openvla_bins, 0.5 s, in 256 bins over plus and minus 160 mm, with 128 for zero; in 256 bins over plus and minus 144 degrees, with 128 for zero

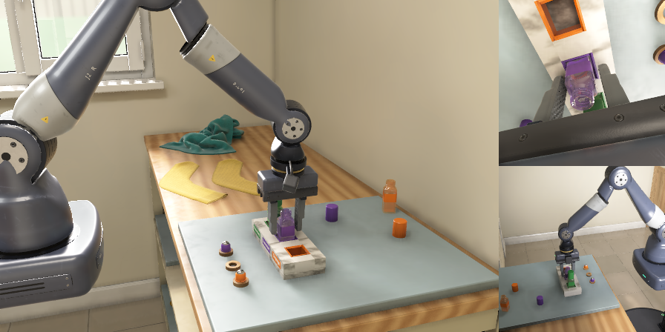R 74 122 976, -1 91 41, -96 10 -25, 43. Base. Camera 497, -2 -95 -31

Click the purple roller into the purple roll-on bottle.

105 73 109 126 125 127 81 128 128 128
